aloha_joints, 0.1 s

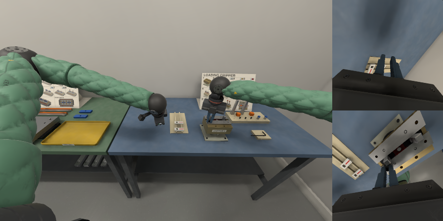R joints 93 43 -91 116 -88 90 -92, 678 -112 128, 0 -1 -100, -24 -97 1, 9. L joints 112 48 -117 137 62 -79 -153, 627 174 114, 49 11 -87, 79 38 49, 15. Torso joints 619. Base. Camera 149 21 545, 79 19 -58, 23 -97 0
[1.957, 0.835, -2.045, 2.384, 1.081, -1.371, -2.675, 0.14, 1.622, 0.743, -1.585, 2.032, -1.537, 1.574, -1.610, 0.08, 0.619, 0.000, 0.000, 0.000]

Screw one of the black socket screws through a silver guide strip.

[1.962, 0.836, -2.042, 2.384, 1.088, -1.373, -2.678, 0.14, 1.644, 0.744, -1.604, 2.030, -1.521, 1.565, -1.177, 0.00, 0.616, 0.000, 0.000, 0.000]
